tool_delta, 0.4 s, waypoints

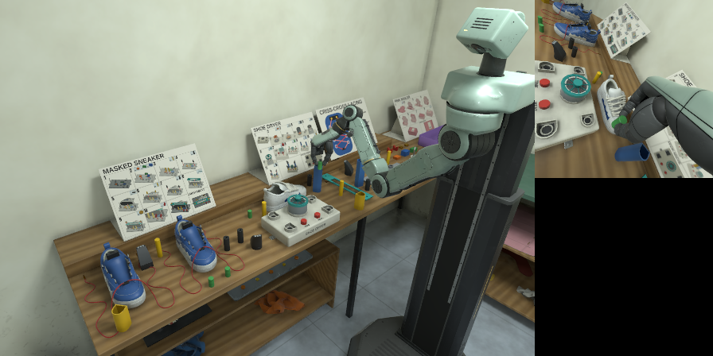R 234 717 1495, -2 100 1, -99 -2 12, 6, tips 19 38 149, 21 72 150, 8 54 76, -14 51 67. Base. Camera 952, -1 47 88, 100 1 0

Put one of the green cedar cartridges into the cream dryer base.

R499499500500500500494t501509498i501492497m500499500r500500500 B555500500
